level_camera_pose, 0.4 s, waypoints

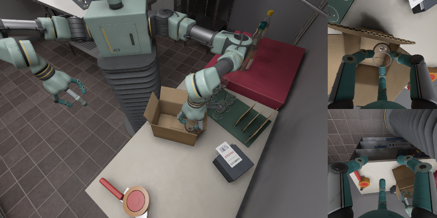R -402 494 390, 21 98 -1, 90 -19 40, 75, tips 0 -45 146, 40 23 146, -39 23 146. L 86 577 308, 0 100 1, 48 1 -88, 40, tips 0 27 146, 25 -14 146, -24 -14 146. Base. Camera 754, -5 83 55, 100 6 0
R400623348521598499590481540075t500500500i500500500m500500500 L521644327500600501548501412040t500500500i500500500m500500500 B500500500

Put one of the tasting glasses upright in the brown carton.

R399623348521598499590481540075 L520656327500600501548501412025t500493498i488506496m512506496
